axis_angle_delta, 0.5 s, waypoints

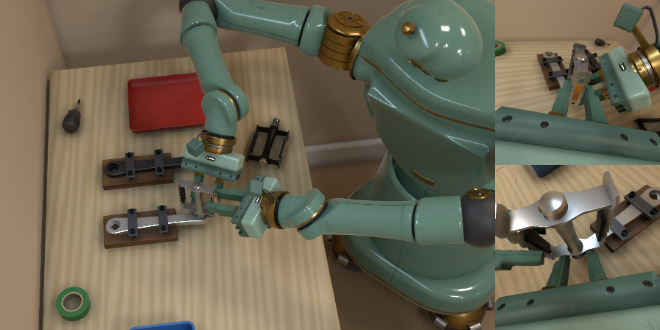R 615 -261 842, 65 22 -72, 33 -94 2, 27. L 613 -224 902, 21 -90 -38, -97 -22 0, 23. Camera 1229 377 2216, -44 -37 -81, -62 78 -2

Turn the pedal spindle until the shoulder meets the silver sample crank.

right position: 0.2 -0.5 0.1; rotation: 0.04 -0.01 1.00 21.8
left position: -1.3 -0.8 0.1; rotation: -0.02 0.02 1.00 10.9; gripper: 2.0
